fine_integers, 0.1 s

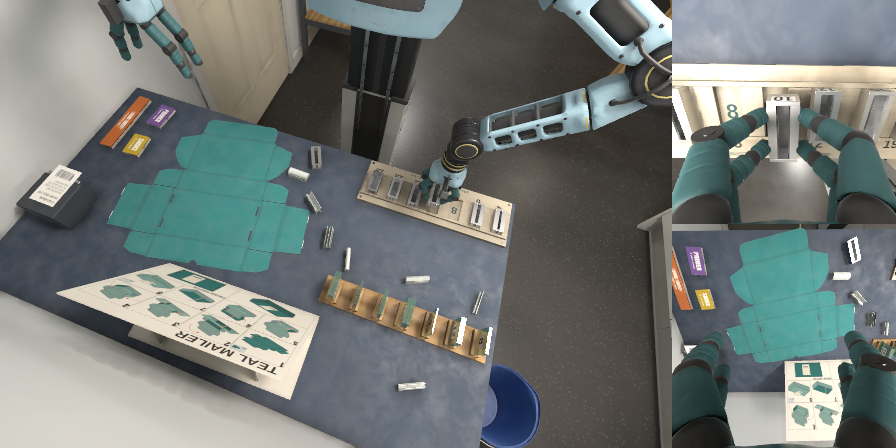R 333 -340 410, 0 0 -100, 0 100 0, 112, tips 19 -66 131, 19 66 131, -19 66 131, -19 -66 131. L 200 263 68, 0 -1 -100, 0 -100 1, 24, tips 19 19 130, 19 -21 131, -19 -20 131, -19 20 130. Base. Camera 736 155 830, -41 -14 -90, -35 94 2
33255,-33981,41024,-1,-31398,-14,11170,1857,-6587,13115,1857,6577,13118,-1857,6575,13119,-1857,-6572,13121,19998,26293,6783,31339,66,22,2366,1870,1914,12996,1857,-2072,13084,-1857,-2031,13060,-1857,1968,13019,0,0,0

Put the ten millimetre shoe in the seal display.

33267,-34018,41009,-1,-31402,-12,11170,1857,-6583,13117,1857,6567,13123,-1857,6567,13123,-1857,-6567,13123,20176,27399,5452,31390,-60,44,894,1869,221,12341,1857,827,11732,-1857,762,11717,-1857,-662,11850,-3,0,1
